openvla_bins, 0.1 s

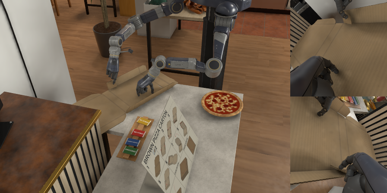R -205 -122 1904, -20 70 69, 6 71 -70, 50, tips 15 3 124, 15 92 125, 6 44 74, -10 40 66, -21 39 59. L 1 -22 1810, 13 78 61, 98 -21 6, 49, tips 15 -3 125, 15 -90 126, 6 -44 74, -10 -41 66, -21 -39 60. Base. Camera 1121, -5 -78 -62

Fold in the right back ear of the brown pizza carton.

128 128 128 128 128 128 132 128 128 128 128 128 128 128 128 128 128 128 128 128 128 128 128 128 128 128 128 128 139 128 128 128 128 128 128 128 128 128 128 128 128 128 128 128 128 128 128
